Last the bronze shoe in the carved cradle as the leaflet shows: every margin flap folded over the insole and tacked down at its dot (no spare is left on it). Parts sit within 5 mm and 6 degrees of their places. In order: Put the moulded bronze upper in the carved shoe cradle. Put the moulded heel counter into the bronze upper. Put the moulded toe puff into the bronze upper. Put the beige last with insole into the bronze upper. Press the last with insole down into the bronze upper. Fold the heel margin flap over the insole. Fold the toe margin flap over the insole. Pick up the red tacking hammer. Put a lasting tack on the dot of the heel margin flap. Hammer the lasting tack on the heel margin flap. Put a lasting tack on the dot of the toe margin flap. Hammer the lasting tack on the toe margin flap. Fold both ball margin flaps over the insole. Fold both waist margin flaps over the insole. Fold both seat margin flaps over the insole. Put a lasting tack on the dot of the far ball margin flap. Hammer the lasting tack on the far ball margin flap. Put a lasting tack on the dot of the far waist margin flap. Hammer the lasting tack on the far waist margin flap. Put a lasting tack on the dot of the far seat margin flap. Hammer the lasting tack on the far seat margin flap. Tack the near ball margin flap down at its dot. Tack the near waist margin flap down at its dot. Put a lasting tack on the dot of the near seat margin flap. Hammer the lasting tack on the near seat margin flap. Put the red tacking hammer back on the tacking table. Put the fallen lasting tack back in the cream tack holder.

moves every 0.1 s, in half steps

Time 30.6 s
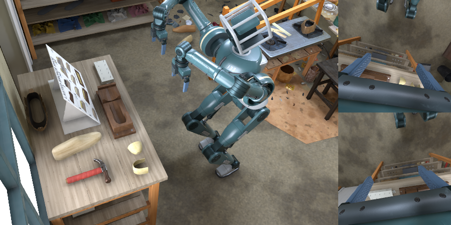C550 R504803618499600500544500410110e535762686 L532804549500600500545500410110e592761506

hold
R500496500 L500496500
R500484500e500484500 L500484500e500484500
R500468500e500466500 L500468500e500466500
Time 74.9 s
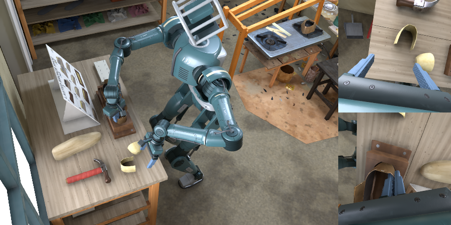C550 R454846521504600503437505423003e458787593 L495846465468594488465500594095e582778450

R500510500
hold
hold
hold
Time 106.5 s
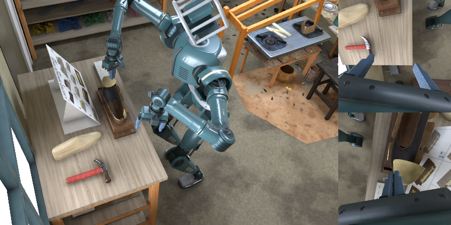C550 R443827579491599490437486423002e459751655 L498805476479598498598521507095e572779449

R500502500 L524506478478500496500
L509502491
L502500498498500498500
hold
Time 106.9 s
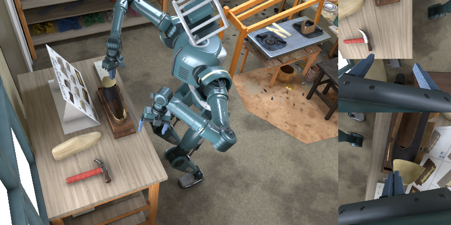C550 R443828579491599489437486423002e459751655 L500805474481598491598520506095e574779449

hold
hold
R500508498
R500518498502500502500
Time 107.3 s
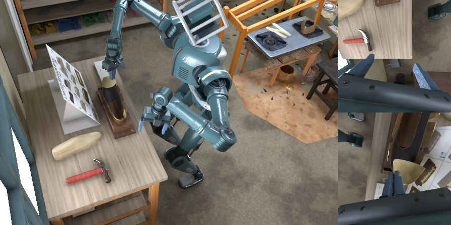C550 R443829578491599490437486423002e459751655 L500805474481598491598520506095e573779449

R500530496
R501538494502500502500
R500540498
R500536502e491522495
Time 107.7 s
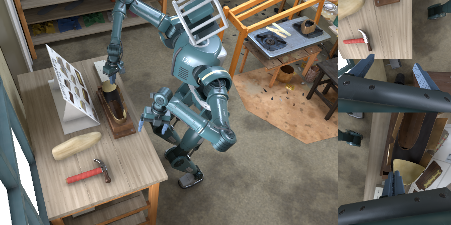C550 R443837578490599491438487423002e457754652 L500805474481598492598520506095e573779449

R498530502500500502500e490530501
R498524502e492526503
R500516502e496512502
R500508500e498506500
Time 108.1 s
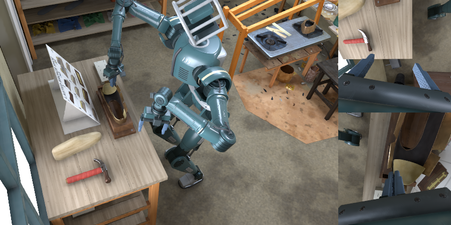C550 R443842578489599491438486423002e455759652 L500805474481598492598520506095e573780449

hold
hold
hold
R500500500500502500510
hold
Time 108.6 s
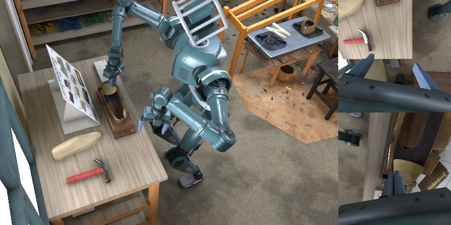C550 R443842578489599492437486424008e455759652 L500805474481598492598520506095e573780449

hold
hold
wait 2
R498498498500500498488
R496494496502500496500
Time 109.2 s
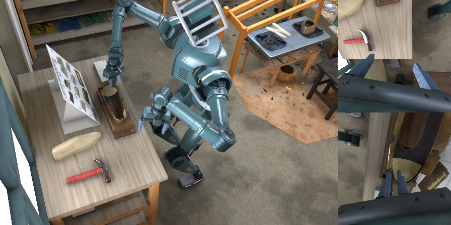C550 R443842578490599491437487424009e455759652 L500805474481598492598520506095e573780449

R487494489505500493500
R478500480511500487500
R476510480513500485500
R483520488509498489500
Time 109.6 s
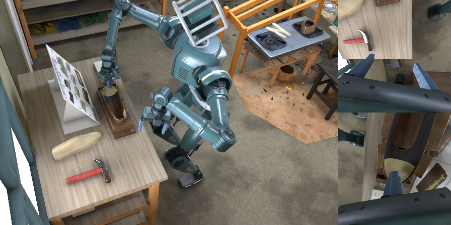C550 R439842575498600498436497423000e453761645 L500805474481598492598520506095e573780449

R490520501
R491514511
R493508515
R495502513
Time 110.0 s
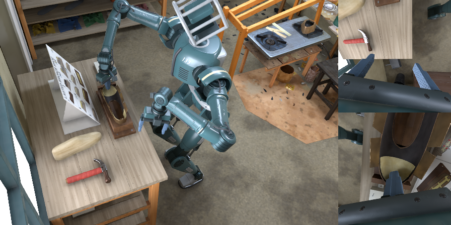C550 R437845576500600500437500423000e452763644 L500805474481598492598520506095e573780449

R497500508
hold
hold
hold
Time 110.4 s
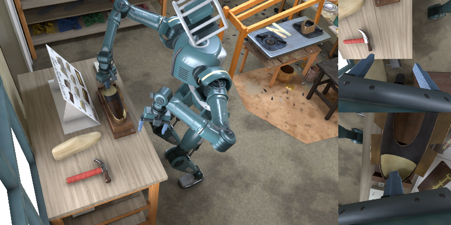C550 R436845577500600500437500423000e452763645 L500805474481598492598520506095e573780449

hold
R502492496 L484508506504492504505
R503480492 L467516511507480507500
R503458492502502500500 L445524517511466513500
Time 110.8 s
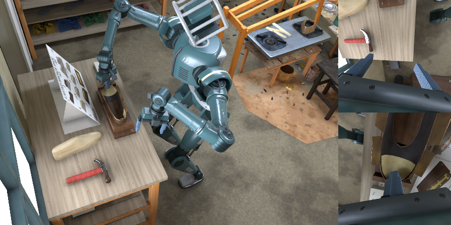C550 R437843576500600500437500423000e452762645 L496807475479597493597522513100e571780449

R506438497 L428532521514454517500e458504502
R506428518498502502500 L420534524516450519500e454506503
R503430546497504506500 L418534524516450521500e452510505
R501434570495506509500 L418534524516448521500
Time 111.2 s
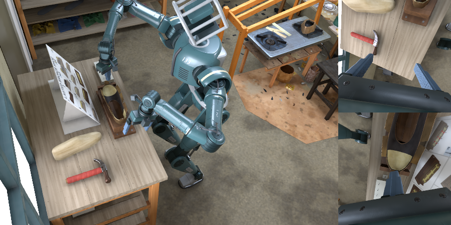C550 R438828581497600499435497424000e456756652 L480814480468595494581530549100e561782450

R502440584495508511500e546484598 L418534522516448521500
R503442590495508511500 L420534524516450519500
R501442590495508513500 L420534522516450519500
R501442588495508513500 L420534522516448521500
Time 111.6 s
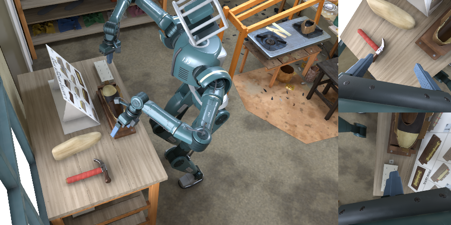C550 R438815600488599495431488428000e467755674 L462822485458590491551532580100e548786453

R500444584495508511500 L420534522516448521500
R501458566497506508500 L420534520516448521500
R500472544 L420534520514448519500
R498486522500502502500 L420536520516450519500
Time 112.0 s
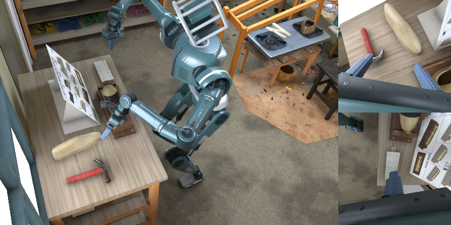C550 R439805615482598492429481432000e477762688 L444829489450585482511526596100e534792459

L422534520516450521500
L424534520514448521500
L422534520514448519500
L422534520516450519500
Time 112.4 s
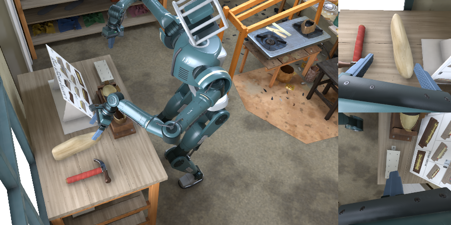C550 R438805616481598492429481432000e477762688 L427837494447580472470514595100e519799471

R500500500 L428534519516452519500
L443526514512460515500
L461518510507472511500
L480508504503486506500
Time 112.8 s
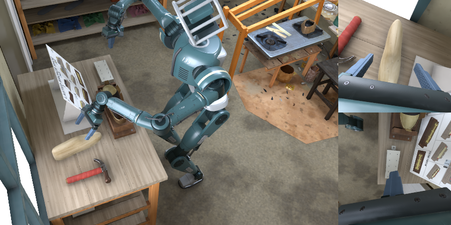C550 R438805616481598492429481432000e477762688 L414843497448577463443501582100e509803484

L494502501500496502500
L500498498
hold
L500502498500500500488
L493512491
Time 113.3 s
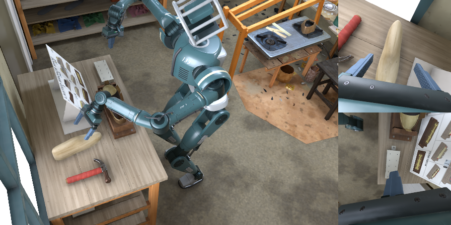C550 R438805616481598492429481432000e477762688 L413843497448577462441500581100e509803485

L484526479
L475540470
L470548465
L471546469
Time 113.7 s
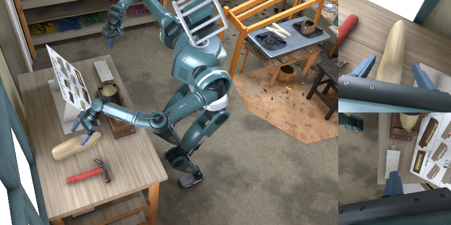C550 R438805616481598492429481432000e477762688 L408851491448577462441500581088e507805488

L476536478
L483524488
L489514493
L496506496
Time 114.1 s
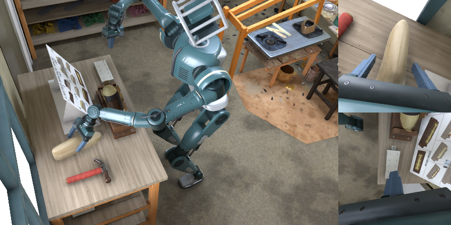C550 R438805616481598492429481432000e477762688 L404857487448577462441500581088e505806493

L498502498
hold
hold
L504502504
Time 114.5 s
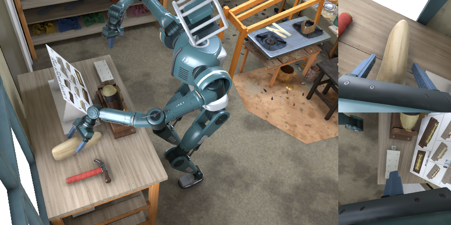C550 R438805616481598492429481432000e477762688 L403858487448577462442500581088e505807493

L507502505500500502460
L504502504500500500460
L502500502500500500460
L500500500500500500460
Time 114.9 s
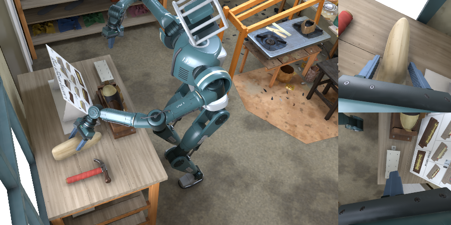C550 R438805616481598492429481432000e477762688 L404858488448576462442500581065e506807492

L500500500500500500460
L500500500500500500490
L500500500500500500490
L500500500500500500490
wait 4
R502496482497508494540 L500492498
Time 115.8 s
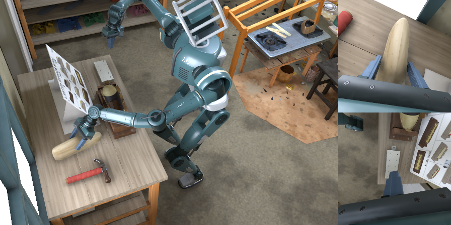C550 R438805616481598492429481432000e477762688 L404858488448576462442500581062e506807492

R506494461495520486540e483466470 L500478498
R510490439492532477540 L499452494504502504500
R512486422489542469540 L503432488513502507500
R513484410487546467540 L509426473527504513500
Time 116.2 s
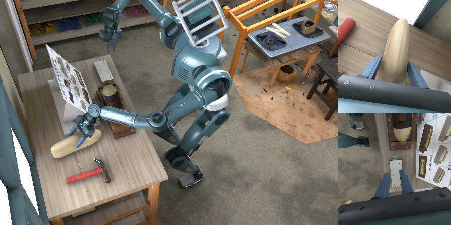C550 R440803603496599489413491451029e471754678 L405849486446577467442495582062e507804488

R513484408487546467540e469468435 L517428464540506520500
R515482408487546467540e474474438 L522430458547506524500
R513482408487546467540e476482442 L524432459551506525500
R511482408485546467534 L525434463551506527500
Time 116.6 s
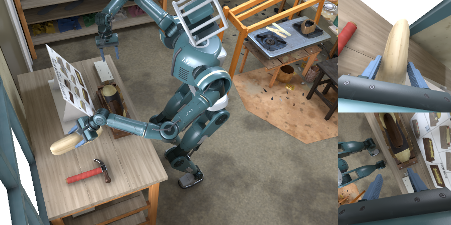C550 R443799582515596477402512485065e465748663 L409834478432574496450458576062e520804472

R511482408485548467500 L525436469551506527500
R511480406487548467500 L528438477549506525500
R509480407487546467500 L531442485547506526500
R509480407485546467500e488496457 L531450491545506524500
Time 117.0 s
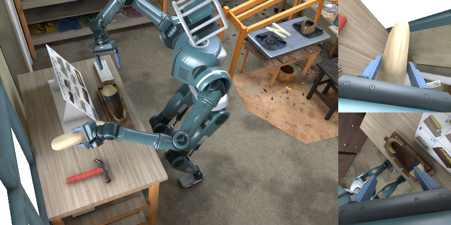C550 R445795561528587459409537517090e460748652 L415821473420555524465425556062e532808464

R509480407485546467500 L532454499542506522500
R507480407487548467500 L535456507542506522500
R505480407487548467500 L537460510542506522500
R505478407487546469500 L540462518542506522500
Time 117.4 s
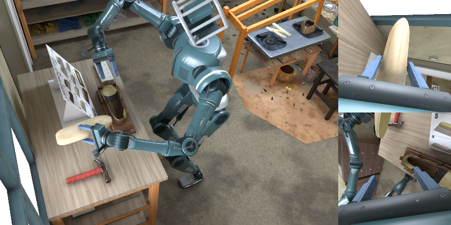C550 R447790540530574440433561541090e458747643 L423812474414530542481406529062e541816463

R505480409487546469500 L542462522542506522500
R505480409485546467500 L545464530544506522500
R503480413485546469500e504488457 L550466537546506522500
R501484432489536475500e508486463 L555468545547508524500
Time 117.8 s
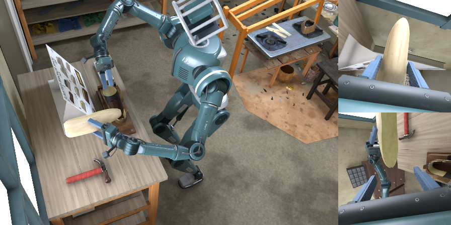C550 R448786520523560423467579552090e458746633 L433804481414500551498400496062e551827466

R501490454492524483500 L561468550549508525500
R500494478495514492500 L564468556551508527500
L562470558551506525500
L551478547540506520500
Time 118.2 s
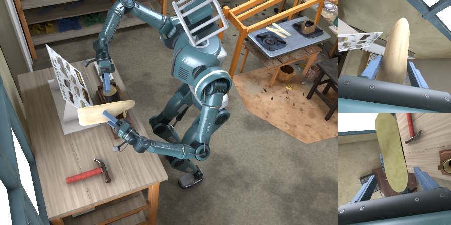C550 R448784513518555419480583552090e459745629 L447797493420464548516410459062e560844478

L535486533528506515500
L518492518
L505496508504500502500
R500500500
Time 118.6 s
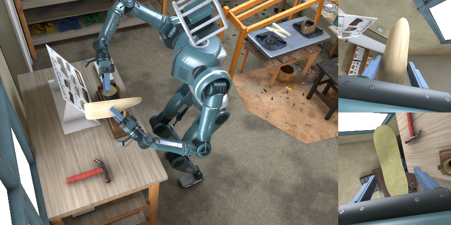C550 R448784514518555419480583552090e459745630 L452795497424453544520417447062e562849486

hold
hold
hold
R501504490500498500492
R502510476
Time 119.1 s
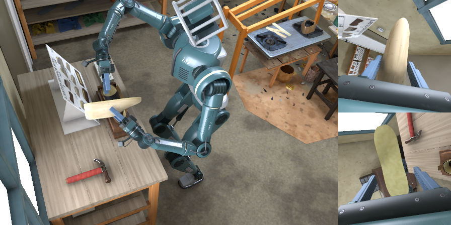C550 R448784513519555419479583552086e459745629 L452795497424453544520417447062e562849486

R502516462502498498500 L500500500500500502500
R503520453 L500498500
R504520459
R505514471500500500500
